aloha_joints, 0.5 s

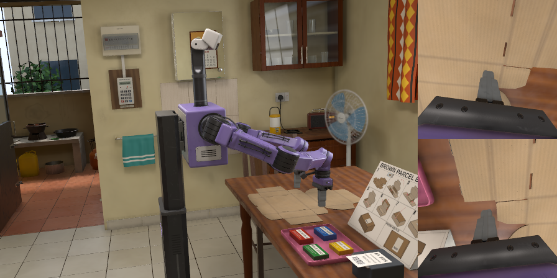R joints 63 32 100 78 -79 -103 73, 545 -176 814, -6 -6 -100, -7 100 -6, 0. L joints 64 26 100 74 -78 -102 76, 545 119 815, -7 0 -100, 7 100 0, 0. Torso joints 783. Base. Camera -240 -1903 1476, 16 97 -18, 98 -17 -6
[1.111, 0.448, 1.746, 1.296, -1.360, -1.782, 1.319, 0.00, 1.105, 0.564, 1.745, 1.356, -1.376, -1.801, 1.282, 0.00, 0.783, 0.000, 0.000, 0.000]

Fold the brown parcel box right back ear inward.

[1.052, 0.349, 1.730, 1.097, -1.466, -1.641, 1.177, 0.00, 1.045, 0.477, 1.732, 1.176, -1.482, -1.665, 1.150, 0.00, 0.783, 0.000, 0.000, 0.000]
